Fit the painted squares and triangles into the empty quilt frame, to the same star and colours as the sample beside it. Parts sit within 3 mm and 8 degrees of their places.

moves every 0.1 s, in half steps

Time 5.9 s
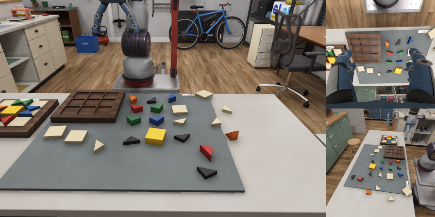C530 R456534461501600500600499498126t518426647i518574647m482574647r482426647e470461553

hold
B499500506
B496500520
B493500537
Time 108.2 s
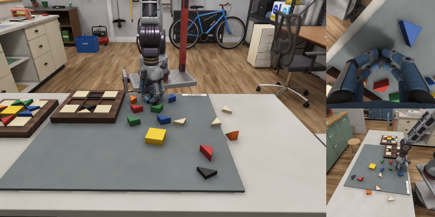C530 R487602454501600499577499437005t518489646i518510646m482512646r482489646e486461506

hold
hold
R500488500
R498474499
R492460498500498500500
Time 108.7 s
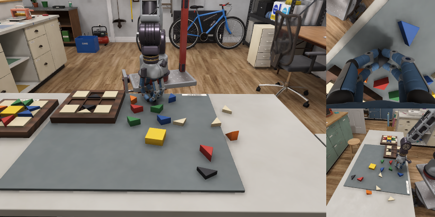C530 R487600454501600499577499437005t518489646i518510646m482512646r482489646e486460509

R480454496502492501500
R454458488503482499500
R427468483503472499500
R408484477504466500500
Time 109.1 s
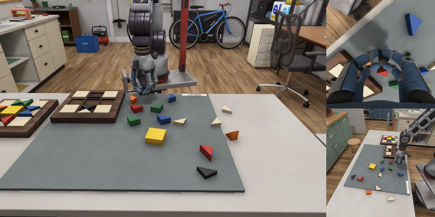C530 R478591451501600500585499447005t518489646i518510646m482512646r482489646e484459515

R399496477504462500500
R395502475504460500500
R394500476502460501500
R400502475502460501500
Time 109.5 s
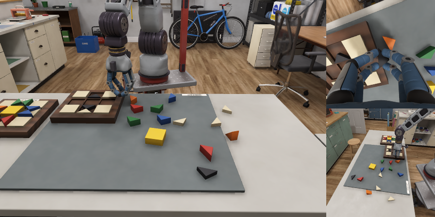C530 R455590446501600503597499474005t518489646i518510646m482512646r482489646e476461507

R407502479504464500500
R427506483504472500500
R449506488502480501500
R473506492500488500500
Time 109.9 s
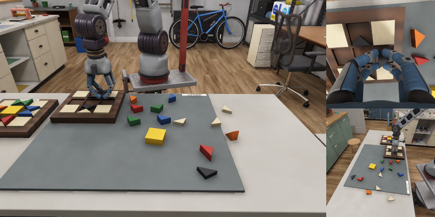C530 R439591442501600506600499496005t518489646i518510646m482512646r482489646e469464500

R489506496
R498504499
R500502500499500502500
R500500500
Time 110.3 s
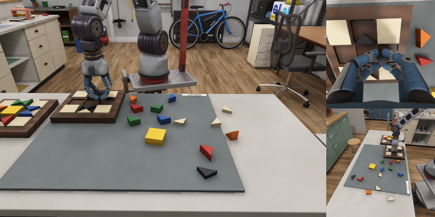C530 R438592441501600505600499498005t518489646i518510646m482512646r482489646e468465499

hold
hold
R502512501500502500500
R502522501502504501500
